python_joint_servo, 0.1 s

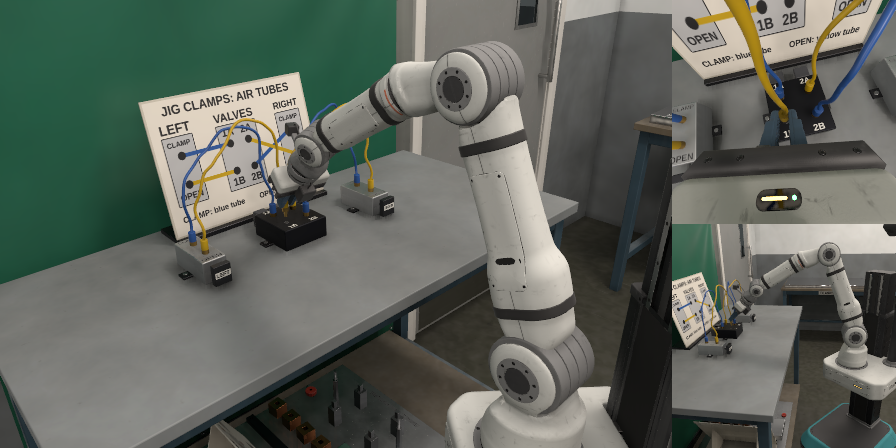R joints 50 15 105 -20 18 26, 446 -497 108, 35 -58 -74, -86 -51 0, 12. Torso joints 344. Base. Camera 348 659 598, -1 -90 -43, -100 2 -3
arm.servo_j([0.872, 0.270, 1.836, -0.341, 0.322, 0.447])
arm.gripper.move(0.012)
torso.move(0.344)
base.move(0.000, 0.000, 0.000)

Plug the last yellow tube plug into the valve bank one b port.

arm.servo_j([0.872, 0.270, 1.837, -0.342, 0.322, 0.447])
arm.gripper.move(0.000)
